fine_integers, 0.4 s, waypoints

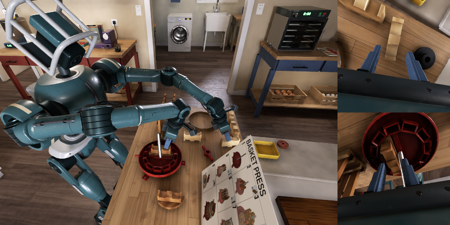R 444 54 917, -27 -5 -96, 17 -99 1, 33. L 689 246 878, 36 20 -91, 47 -88 0, 52. Base. Camera 665 -440 1504, -31 73 -61, 93 38 -2
44404,5420,91667,30730,2572,-4268,3313,68878,24631,87759,-28788,-7253,-6233,5160,0,0,0

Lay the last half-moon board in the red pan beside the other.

46657,-140,92667,31083,-4880,-5218,9128,68866,24713,87702,-28822,-7198,-6213,5160,-57,-5,0
